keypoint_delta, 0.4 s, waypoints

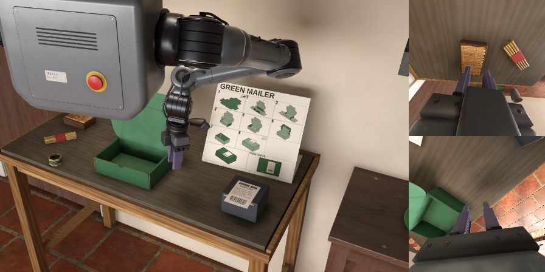R -79 780 1124, -8 100 4, 41 7 -91, 30. L -503 811 1569, -17 98 8, -54 -2 -84, 30. Base. Camera 927, 1 52 85, 100 -2 0

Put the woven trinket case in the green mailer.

R500500500500501499500501499 L495520512501500501495498504
